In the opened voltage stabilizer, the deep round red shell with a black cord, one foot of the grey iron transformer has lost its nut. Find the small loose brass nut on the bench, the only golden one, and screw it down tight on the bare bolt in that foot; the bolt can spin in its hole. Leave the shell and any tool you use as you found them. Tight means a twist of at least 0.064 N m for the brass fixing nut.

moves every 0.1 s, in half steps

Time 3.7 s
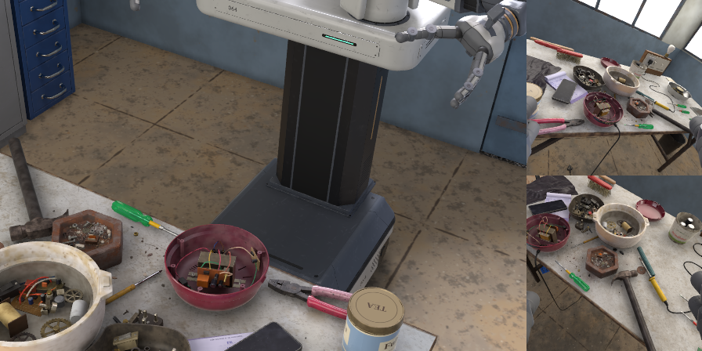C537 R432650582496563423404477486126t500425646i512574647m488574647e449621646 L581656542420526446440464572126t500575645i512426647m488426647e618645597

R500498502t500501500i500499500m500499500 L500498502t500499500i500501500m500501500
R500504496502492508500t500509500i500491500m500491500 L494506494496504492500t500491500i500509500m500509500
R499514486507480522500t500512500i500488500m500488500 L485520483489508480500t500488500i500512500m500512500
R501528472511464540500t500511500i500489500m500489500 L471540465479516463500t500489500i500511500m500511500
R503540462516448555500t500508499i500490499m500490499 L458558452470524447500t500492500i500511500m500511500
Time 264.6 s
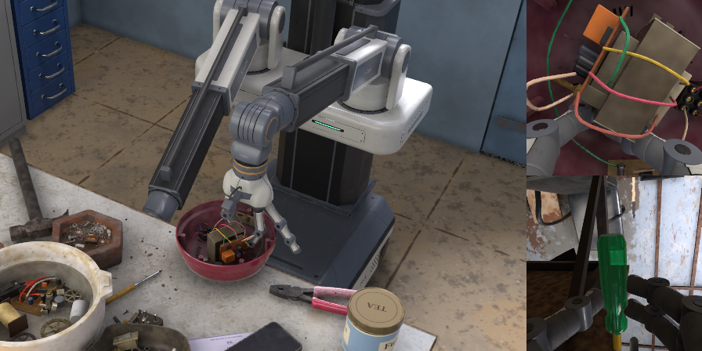C537 R503771518579498439561501579014t500484644i512516646m488515646e462765579 L505735519498600499413499549037t500498640i512491647m488398630e517681542

L506476502t500514504i500511495
L506480504494502506500t500508501i500507496
L506484504490506510500t500499499i500505497
L508484506487508515500t500495499i500504498
L508484506487508515500t500494499
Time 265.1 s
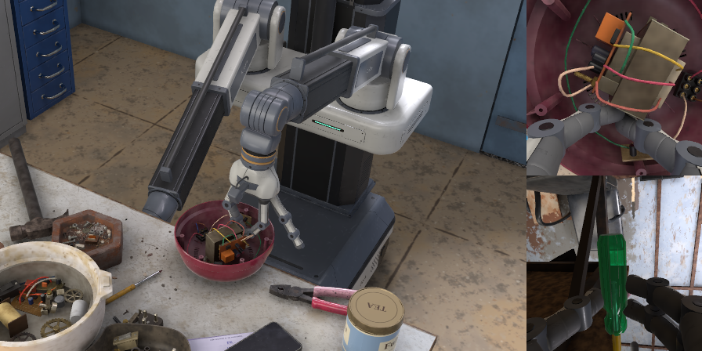C537 R503772518579498439561501579014t500484645i512516646m488514646e462765579 L507731519492599493415496552043t500509643i512500642m488398630e522678545

L508486506487506515500t500496500
L506488506488506512500
L506490504492504508500t500497499
L502494504496502504500
L500496502
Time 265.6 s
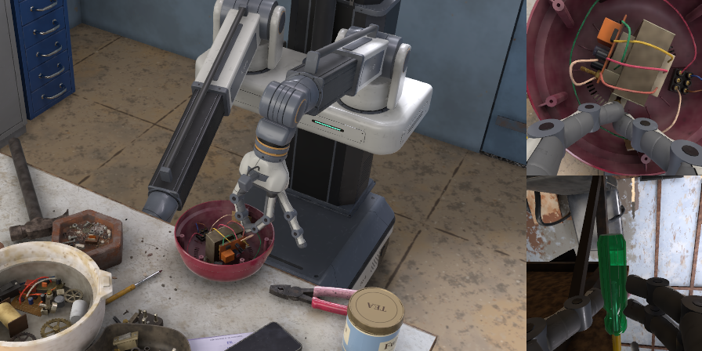C537 R503772518579498439561501579014t500484645i512516646m488514646e462765579 L508729519483597486417493556041t500507644i512500643m488398630e528678550

hold
hold
Lt500504499i500490502
Li500489503
Li500488503
Lt500501500i500490503
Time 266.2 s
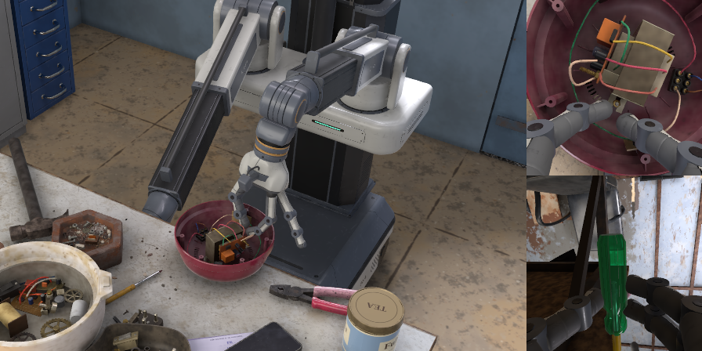C537 R503772518579498439561501579014t500484645i512516646m488514646e462765579 L508729519483597486417493556050t500511643i512489645m488398630e528678550

hold
hold
Lt500501501
Lt500503502
Lt500503502
hold
hold
Lt500499500i500510499
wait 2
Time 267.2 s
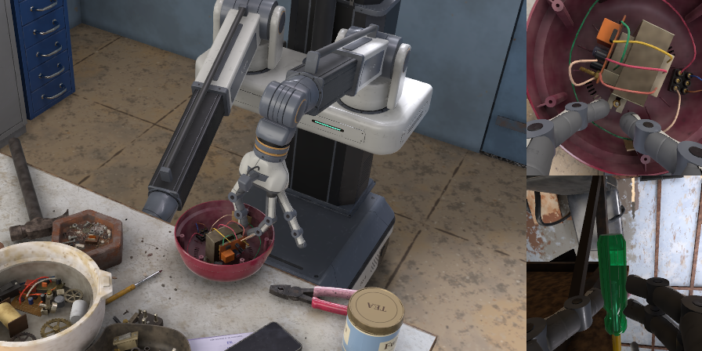C537 R503772518579498439561501579014t500484645i512516646m488514646e462765579 L508729519483597486417493556052t500513645i512490647m488398630e528678550

Li500504499
hold
hold
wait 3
L500498502504498496500
L498500500510494492500
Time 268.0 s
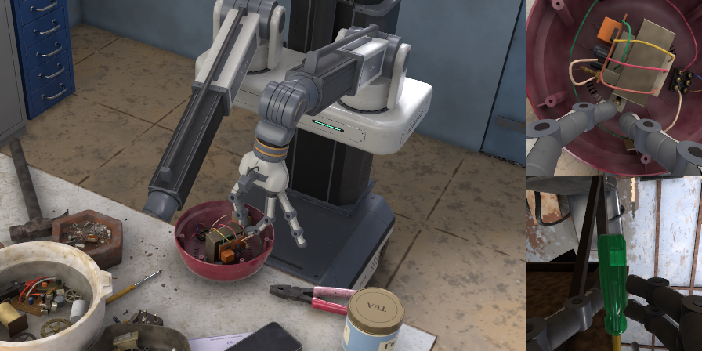C537 R503772518579498439561501579014t500484645i512516646m488514646e462765579 L508729519484598487417494555049t500513645i512494646m488398630e527678550

L494504498516490487500
L494508498519488485500
L496512500517490485500
L496514500514492489500
L496512500508496492500
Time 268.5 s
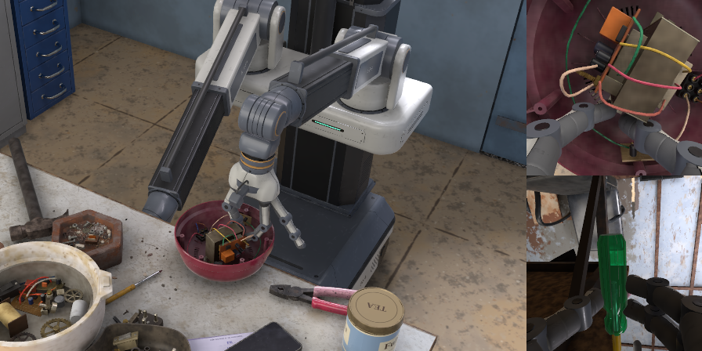C537 R503772518579498439561501579014t500484645i512516646m488514646e462765579 L507733519495600500412496547050t500513645i512494646m488398630e520679542

L498510502
Rt500520491i500481492m500485494
L500500502
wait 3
L500500502
L500502500
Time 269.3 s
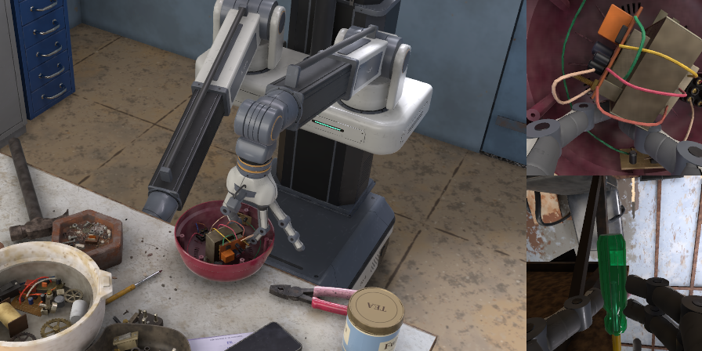C537 R503772518579498439561501579014t500484645i512516646m488514646e462765579 L507734519497600501412497547050t500513645i512494646m488398630e519680541

L500504500
L502504500
R500494502 L502506500
L500504500
R500492502 L500504502
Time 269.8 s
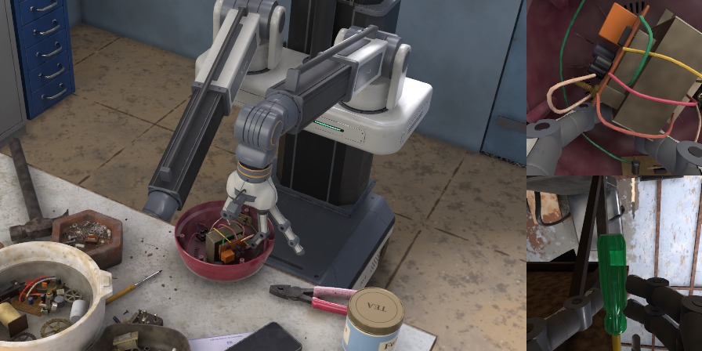C537 R503772518579498439561501579014t500484645i512516646m488514646e462765579 L507736518497600501412497547049t500513645i512494646m488398630e519682540

L500502502
hold
L500500502t500498499
Lt500496498
Lt500495498
Lt500494497
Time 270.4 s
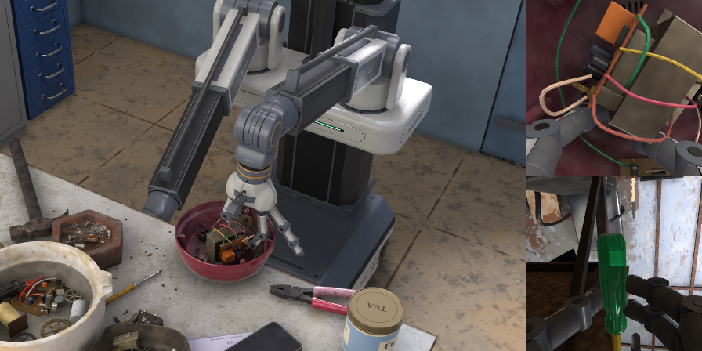C537 R503771518579498439561501579014t500484645i512516646m488514646e462765579 L507737518497600501412497547047t500510644i512494645m488398630e519682540

R500492502500504500500
R502492502500510500500
R502492504498518500500 Lt500497498
R502494504498526500500 L500500502
R502494504498532500500 Lt500499499
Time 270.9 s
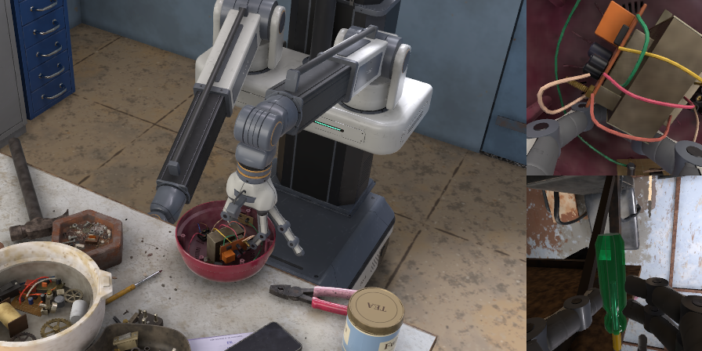C537 R503771518570498428572501570014t500483645i512515645m488514645e466765584 L507737518497600501412497547044t500507642i512493645m488398630e519682540

R504494504500534500500 L498502502
R504494504500534500500 Lt500501500
R502494502500536500500 Li500502501
R502492502498536500500 L498500502t500501500
R502492502498536500500
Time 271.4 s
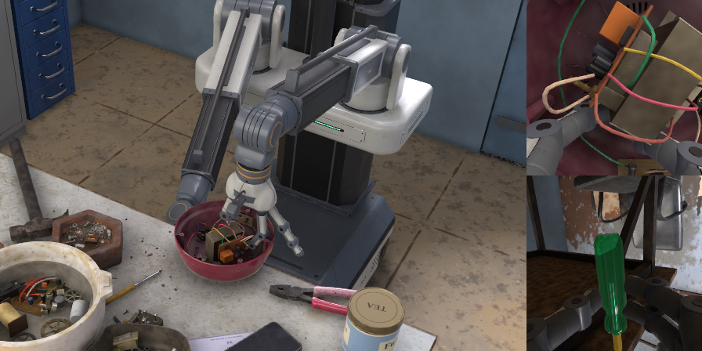C537 R503771518546498411589501546014t500483645i512514645m488513645e479764595 L507737518497600501412497547046t500509642i512495646m488398630e518682540

R504492502500536500500 Lt500499500i500500501
R504492502500536500500t500522489i500483493m500487495 L498502502t500497500i500498501
R504492504500534500500 Lt500496500i500497501
R504492502498534500500 L498502502t500495499i500495500
R504492502498530500500
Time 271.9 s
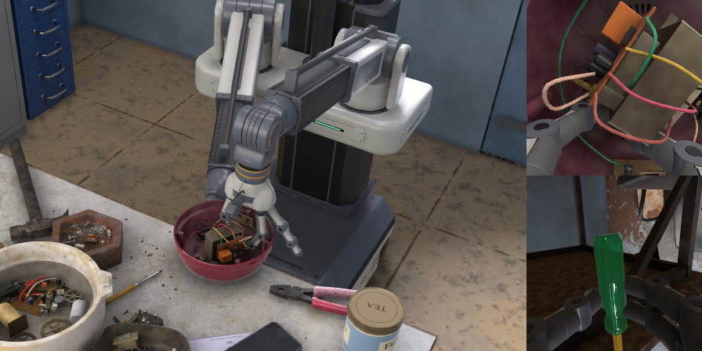C537 R503771518518498402598501518014t500483645i512514645m488514645e493764601 L506737518497600500412497547044t500507643i512493645m488398630e518682540

R502492502500526500500 Lt500497498i500496500
R500494502500518498500 Lt500499499i500499501
Lt500502499i500501501
Lt500504500i500504502
hold
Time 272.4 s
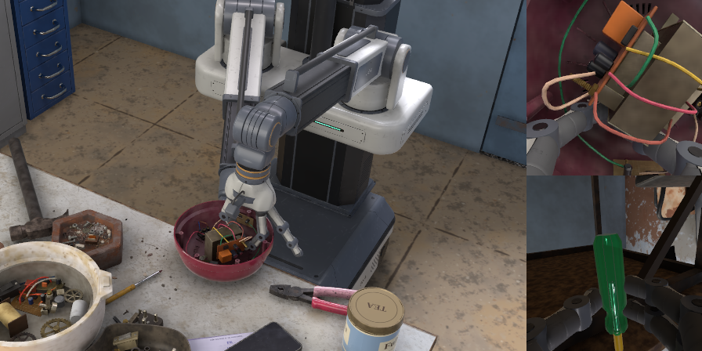C537 R503771518508498400600501508014t500483645i512514645m488514645e500764603 L506737518497600500412497547046t500509642i512494645m488398630e518683540

Lt500503503i500502501
Lt500501503
L498500502500502500500t500498502i500498500
R502494502500498500500 L502496502500510500500t500496500i500497500
R504494502500494500500 L506492502500516500500t500494498i500496499
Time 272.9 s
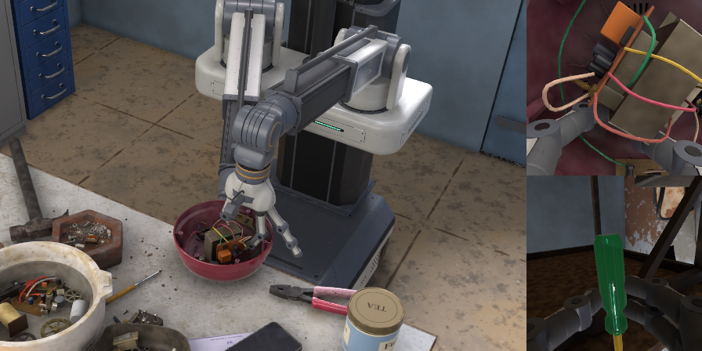C537 R503771518509498400600501509014t500483645i512515645m488514645e500764603 L506737518497600501414497551046t500509645i512493646m488398630e518682540

R504494504500492500500 L508492502500514502500t500494496
R504494504500492500500 L504494502t500498497i500499499
L502500500t500502499i500501500
L500502500t500507502i500503501
L500502502t500506503i500506501
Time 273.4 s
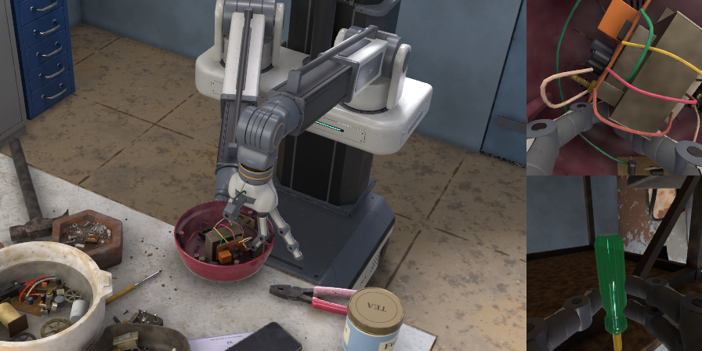C537 R504771518513498401599501513014t500483645i512515645m488514646e498763603 L507737518496600501416496555046t500509643i512493645m488398630e519682540

L500502502t500503503i500507501
R500492502 L498504502t500500501i500506500
L498506502t500496498i500503500
Lt500494496i500499500
L498506502t500494496i500495500
Lt500493496i500493500
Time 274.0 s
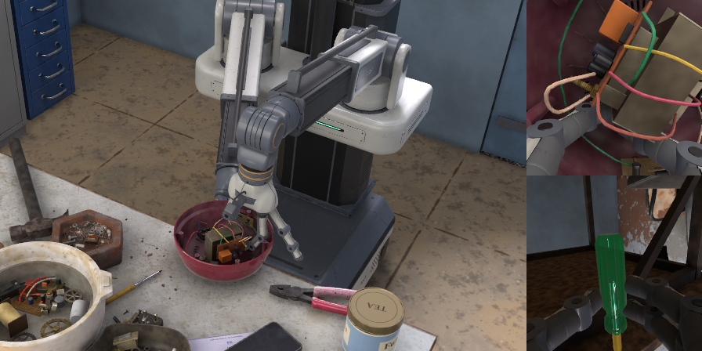C537 R504771518513498401599500513014t500483645i512515645m488514646e498764603 L507737518496600501416496555044t500508642i512496645m488398630e519683540

Lt500493496i500493499
Lt500495498i500492501
Lt500497500i500493503
Lt500501501i500498503
Lt500504502i500505501
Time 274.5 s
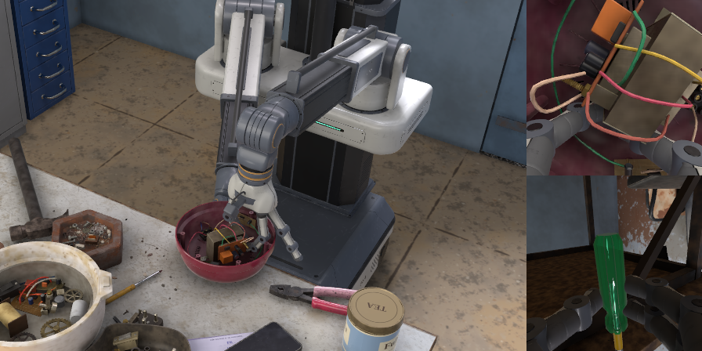C537 R504771518513498401599501513014t500483645i512515645m488514646e498763603 L507737518496600501416496555043t500505641i512491644m488398630e519683540

Lt500506502i500507501
Lt500506501i500507500
Lt500504500i500507500
Lt500501499i500504501
Lt500496498i500500502
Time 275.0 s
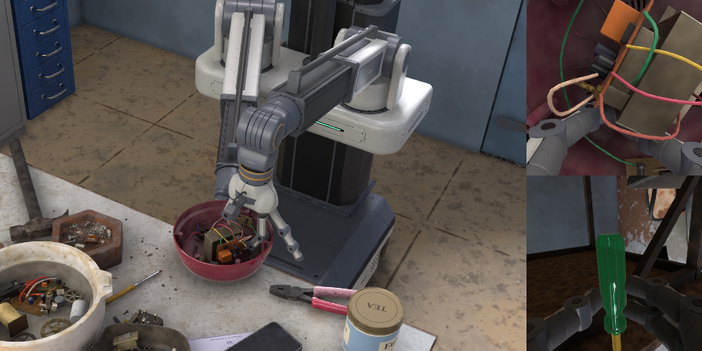C537 R504771518513498401599500513014t500483645i512515645m488514645e498763603 L507737518496600501416496555046t500512642i512499645m488398630e520683540

Lt500492498i500495503
Lt500489498i500490503
Lt500487497i500489502
Lt500487497
Lt500491498i500491502
Lt500497499i500495502
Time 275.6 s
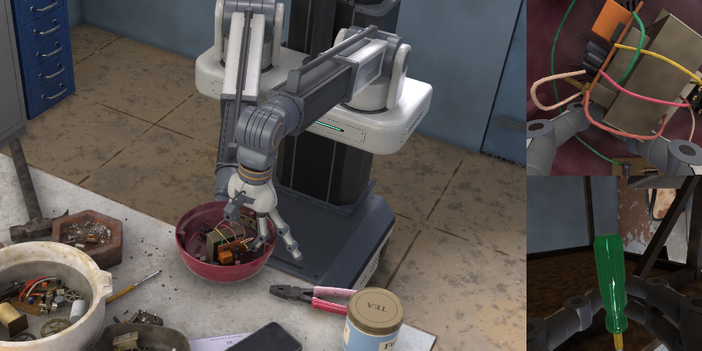C537 R504771519513498401599501513014t500484645i512515645m488514646e498763603 L507737518496600500416496555041t500502642i512489645m488398630e519683540

Lt500503499i500500502
Lt500510500i500505501
Lt500510500i500507501
Lt500510500i500507501
Lt500507500i500506501
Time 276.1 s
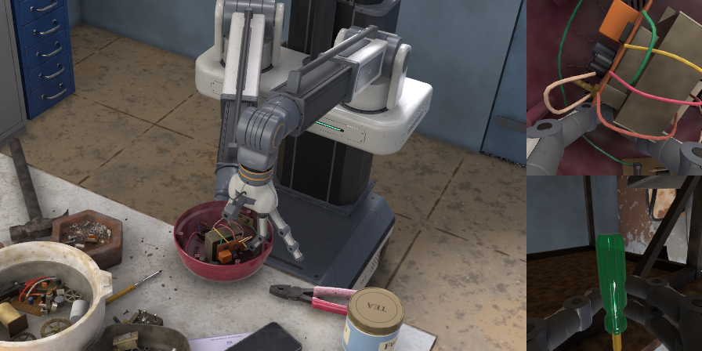C537 R504771518513498401599501513014t500484645i512515646m488514646e498763603 L507737518496600500416496555047t500512642i512498645m488398630e519683540

Lt500502500i500501502
Lt500494500i500494503
Li500490502
Li500492501
Li500493500
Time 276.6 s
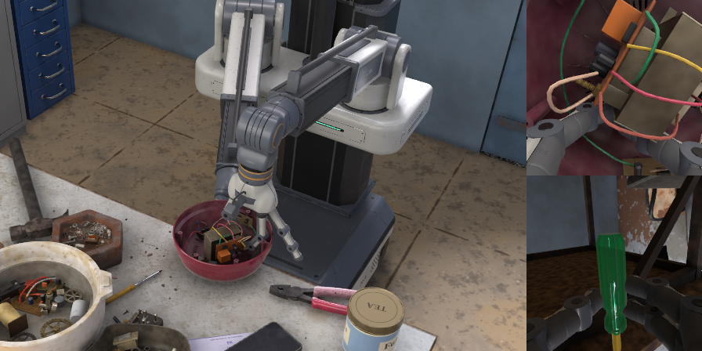C537 R504771518513498401599500513014t500484645i512515646m488514646e498764603 L507737518496600501416496555046t500510642i512496645m488398630e519683540

Li500491501
Li500490502
Li500491504
Li500496504
Li500502502
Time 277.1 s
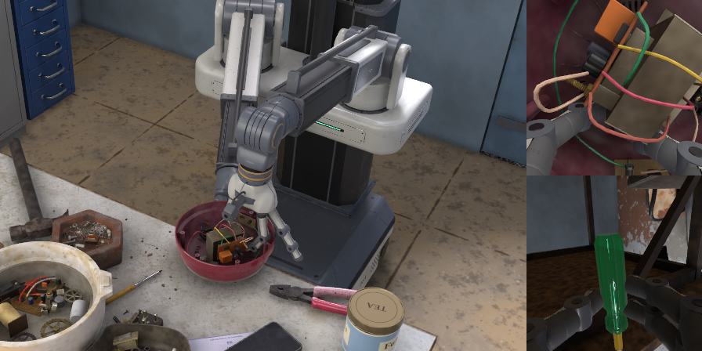C537 R504771518513498401599501513014t500484645i512515646m488514646e498763603 L507737518496600500416496555046t500508642i512492645m488398630e519683540

L500502502i500506501
L500496504i500507501
R500494502 L500492504i500506501
L500488504i500503501
L500486504i500499500
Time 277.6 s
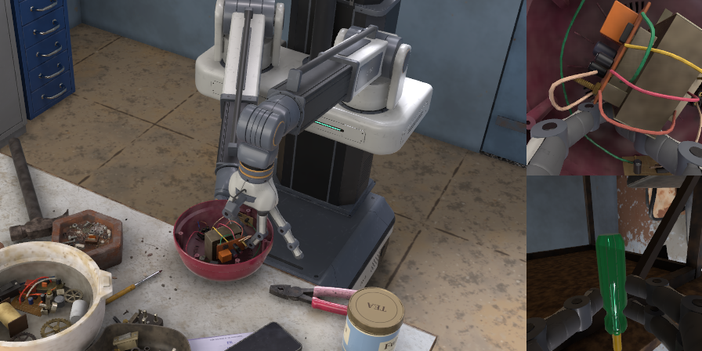C537 R504771518513498401599500513014t500484645i512515646m488514646e498763603 L507736518496600501416496555044t500509642i512498646m488398630e519682540

L500484506i500496499
R502498500 L502486504i500493500
Li500495499
Li500499500
hold
hold
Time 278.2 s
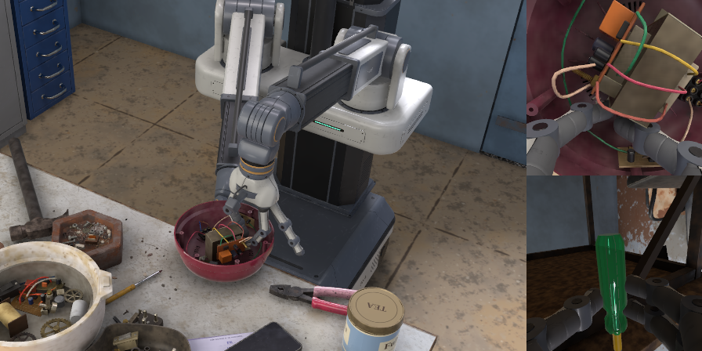C537 R504771518513498401599501513014t500484645i512515646m488514646e498764603 L508734518496600501416496555046t500508642i512493646m488398630e520680540

Li500501500
Lt500506501
Lt500507502
Lt500506502
Lt500503502
hold
Lt500501501
Lt500501501
Lt500501501
hold
Lt500501500
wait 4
Lt500495500i500498501
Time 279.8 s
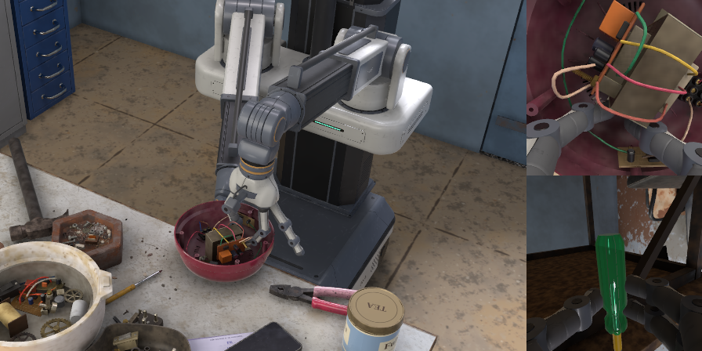C537 R504771518513498401599501513014t500484645i512515646m488514646e498764603 L508734518496600501416496555054t500517645i512493646m488398630e520680540

hold
Li500499501
hold
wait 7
L500498500498502502500
R502494502 L500498498
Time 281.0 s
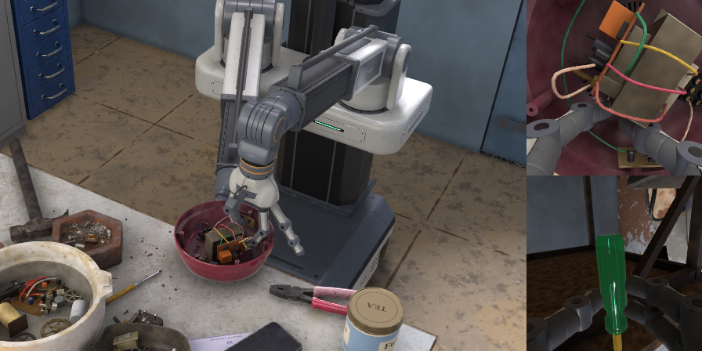C537 R504771518513498401599501513014t500484645i512515646m488514646e498764603 L507734518496600501417496555050t500513645i512492647m488398630e520680540

L500498498496502502500
L500496498498502502500
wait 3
Lt500498500i500502499
hold
hold
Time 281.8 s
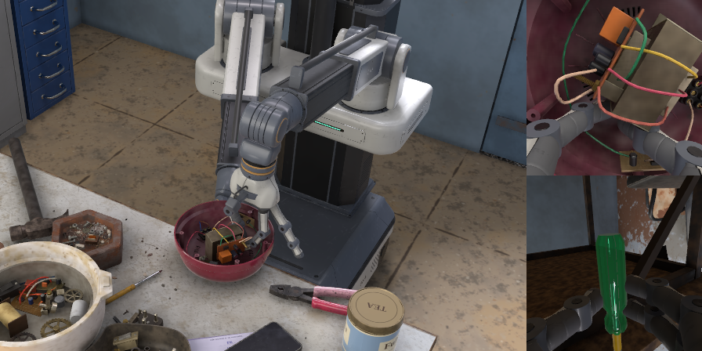C537 R504771518513498401599500513014t500484645i512515646m488514646e498764603 L507734517494600500417495556048t500511645i512494646m488398630e520680540

hold
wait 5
L500502504
L500508504
L500510502
L500508502
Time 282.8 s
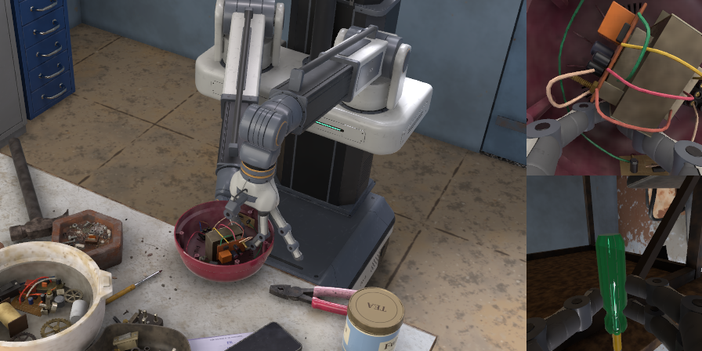C537 R504771518513498401599500513014t500484645i512515646m488514646e498764603 L507736517494600500417495556048t500511645i512494646m488398630e520682540

R500494502 L500506502
L500508502
R500492502 L500510502t500498499i500500499
L500514502t500496498
Lt500495497
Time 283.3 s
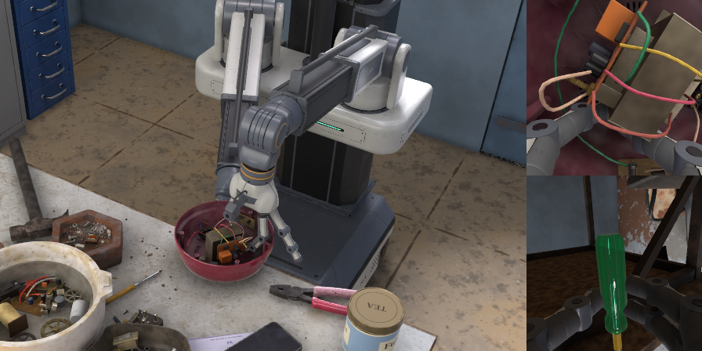C537 R504771519513498401599501513014t500484645i512515646m488514646e498764603 L507737518494600499418495556046t500509643i512493645m488398630e521683540

Lt500494497i500501500
Lt500494498
Li500503502
Lt500494499i500505501
R502490500498496500500 L502512502i500506501
R500490500498492500500 L500514502t500495498i500505501
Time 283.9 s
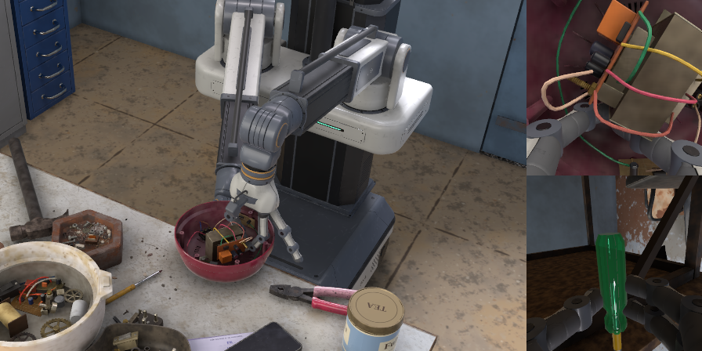C537 R504771518514498401599501514014t500484645i512515646m488514646e498764603 L507737517494600499417496556043t500506643i512495645m488398630e521683540

R500490500498484500500 L500516502t500495497i500503501
R500488498498474500500 Lt500495496i500501501
R498488498498466500500 L498518502t500496496i500499501
R496490498500462500500i500483494m500485494 Li500497501
R496490498500460500500 Lt500495496i500495502
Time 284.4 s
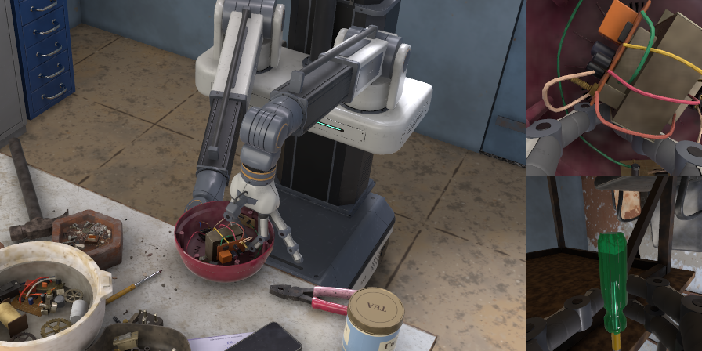C537 R504771518538498408592501538014t500484644i512516646m488514646e487764599 L507737517494600499417496556043t500507642i512496644m488398630e521683540

R496490498500460500500 Lt500494497i500493503
R498490498498462500500 Lt500493498i500492505
R498490500498464498500 Lt500492498i500493504
R498490498498464498500 Lt500492499i500495504
R496490498500466500500 L502516502t500492498i500497503
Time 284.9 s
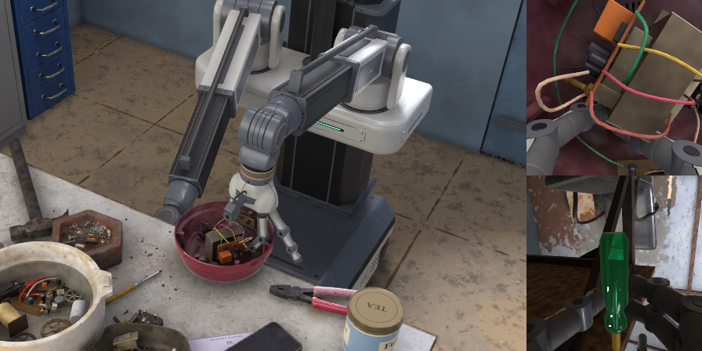C537 R504771518565498424576501565014t500485644i512517647m488515646e472765589 L507737518494600499418496556042t500505642i512493644m488398630e520683541

R498490498500470500500 Li500500503
R498490500498476500500 Lt500494496i500502502
R500492500498478498500 Lt500495496i500504501
R500492500498482498500 Lt500497497i500505501
R500492500500486500500 Lt500497497i500505501
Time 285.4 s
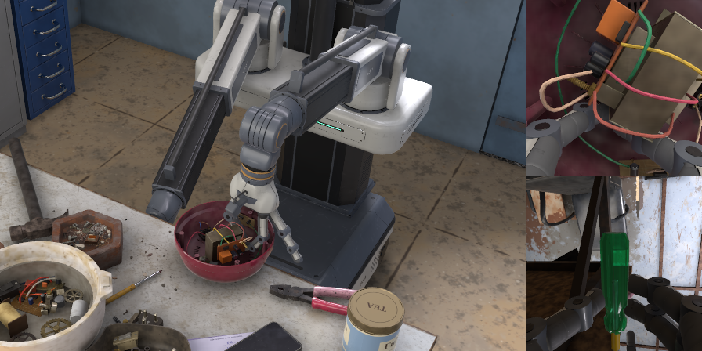C537 R504771518578498437563500578014t500485644i512517647m488515646e464765580 L507737517494600499417496556044t500507642i512496644m488398630e521683541

Lt500496496
Lt500494496i500502502
R500492500 Lt500491496i500499503
Lt500488496i500496504
Lt500486495i500493504
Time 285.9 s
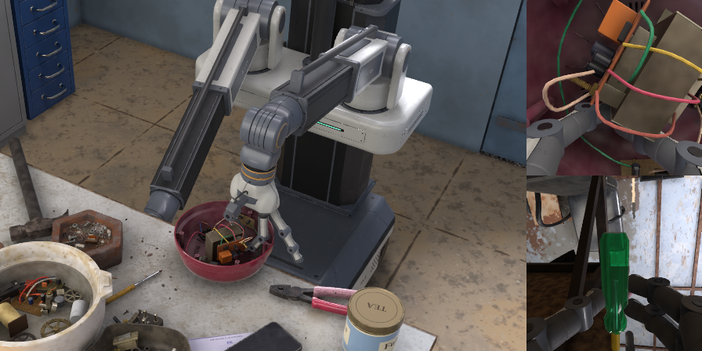C537 R504771518579498439561500579014t500485644i512517647m488515646e463765578 L507737517494600498417496556043t500508642i512496645m488398630e521683541

Lt500485495i500491504
Lt500485494i500490504
hold
R500492500 Lt500489494i500495504
Lt500494496i500499503
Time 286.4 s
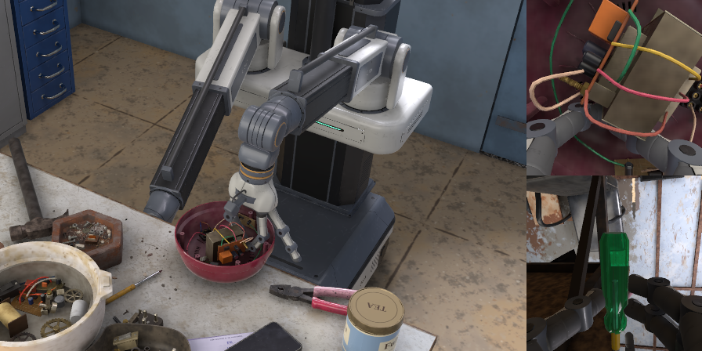C537 R504771518579498439561500579014t500485644i512517647m488515646e463765579 L507737518494600498418496557041t500503642i512492645m488398630e520683541

Lt500499497i500503502
Lt500503498i500506501
L502516502t500504498i500507500
L500510502t500501498i500506501
L500504504t500497498i500503502
